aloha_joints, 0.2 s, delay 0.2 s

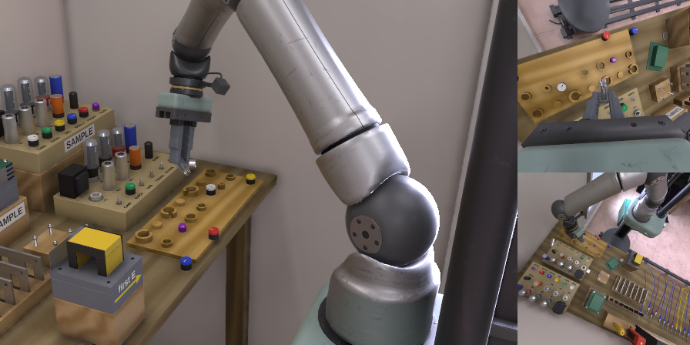R joints 25 43 -21 85 29 75 139, 493 -286 114, -5 37 -93, 26 90 34, 17. Torso joints 487. Camera -54 745 660, 31 -84 -44, -93 -36 3
[0.434, 0.743, -0.363, 1.480, 0.503, 1.303, 2.428, 0.16, 0.487]

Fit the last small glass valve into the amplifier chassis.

[0.562, 0.600, -0.110, 1.734, 0.855, 0.895, 1.853, 0.00, 0.487]
